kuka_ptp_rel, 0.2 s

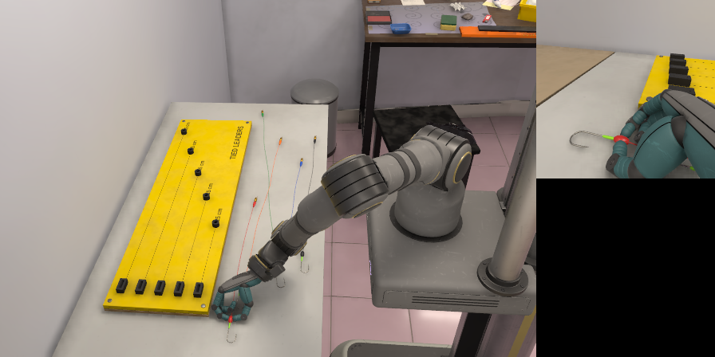R joints -53 68 -38 121 -22 -67 95, 464 189 -1, 6 69 -72, 100 -6 2, 1, tips 15 28 90, 16 48 91, 5 37 62. Torso joints 584. Base. Camera 279 860 935, 10 -77 -63, -99 -10 -4

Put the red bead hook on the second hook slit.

PTP_REL {A1 -0.08, A2 -0.02, A3 0.03, A4 -0.01, A5 0.07, A6 0.08, A7 0.00}
GRIP(0.1)
SET_thumb({thumb_x 0.0, thumb_y 2.5, thumb_z -1.0})
SET_index({index_x -0.2, index_y -1.4, index_z -0.4})
SET_middle({middle_x 0.0, middle_y 0.0, middle_z -2.0})
